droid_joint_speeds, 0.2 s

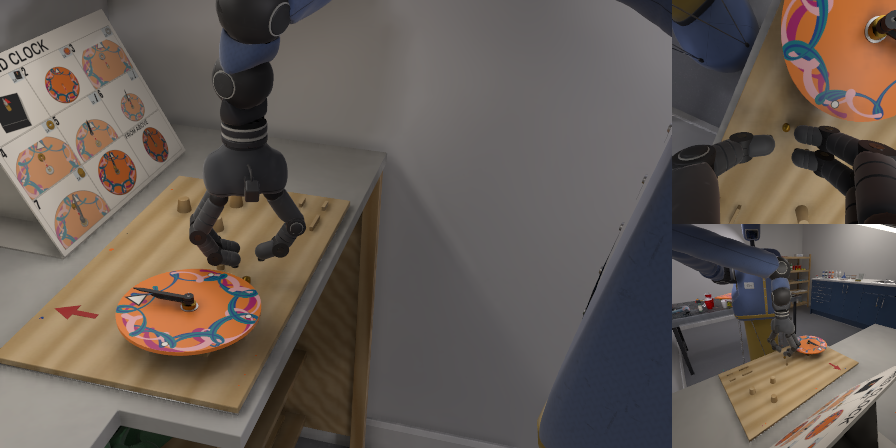R joints 109 11 -109 109 -69 13 137, 647 100 48, -1 1 -100, 64 77 0, 20, tips 0 -22 159, 15 21 160, -15 20 160. Torso joints 592. Base. Camera -61 734 631, 57 -66 -49, -75 -67 3

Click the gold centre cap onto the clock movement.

[-0.01, -0.01, 0.00, 0.00, -0.01, -0.02, 0.03, 0.87, 0.000, 0.000, 0.000, 0.000, 0.000, 0.000, 0.000, 0.000, 0.000, 0.000, 0.000, 0.000, 0.00]
